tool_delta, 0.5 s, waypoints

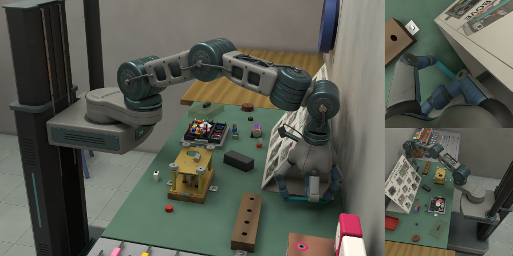R 293 578 932, 1 99 13, 100 0 -8, 82, tips 0 -50 157, -23 0 98, 0 51 157, -21 0 124. Base. Camera 617, 1 40 92, 100 -2 0

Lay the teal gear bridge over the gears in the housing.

R520387457504500468485t500506499i500500500m500490499r500500500
